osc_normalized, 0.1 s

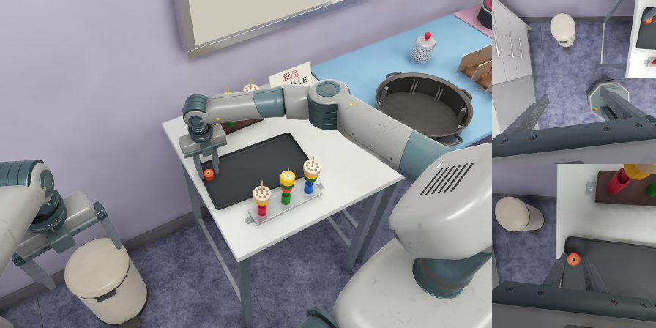R 726 11 31, 0 0 -100, -23 -97 0, 39. L 496 416 294, 0 0 -100, 0 -100 0, 128. Base. Camera 20 338 1014, 52 -35 -78, -59 -81 -3

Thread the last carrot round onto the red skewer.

[-0.006, -0.021, 0.005, 0.000, 0.000, 0.000, 0.38, 0.000, 0.000, 0.000, 0.000, 0.000, 0.000, -1.00, 0.000, 0.000, 0.000]
